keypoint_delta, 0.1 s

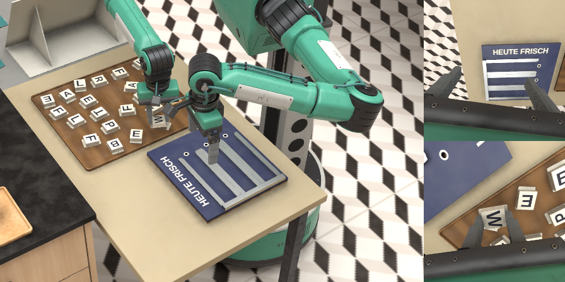R -98 1353 1490, 0 100 1, -98 0 -19, 37. L 25 1169 1205, 1 100 0, -40 1 92, 110. Base. Camera 1421, 3 69 72, 100 -4 0

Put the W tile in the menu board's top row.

R529499467489500505511500492 L500500500 B500500500
